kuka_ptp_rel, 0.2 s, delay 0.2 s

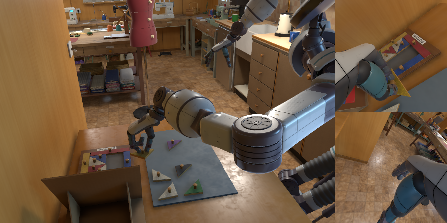R joints 30 142 -34 122 -24 5 154, 560 -546 225, 0 0 -100, 100 0 0, 119, tips 21 -14 152, 30 130 154, 6 130 155. L joints 117 57 -91 107 50 -76 77, 797 303 103, -2 0 -100, -93 -36 2, 3, tips 21 -40 153, 24 -72 155, 8 -54 89. Torso joints 353. Base. Camera 433 1197 738, 24 -87 -44, -97 -25 -4

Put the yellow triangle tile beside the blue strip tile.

L: PTP_REL {A1 0.02, A2 -0.36, A3 0.27, A4 -6.25, A5 8.50, A6 8.24, A7 -18.42}
L: GRIP(0.0)
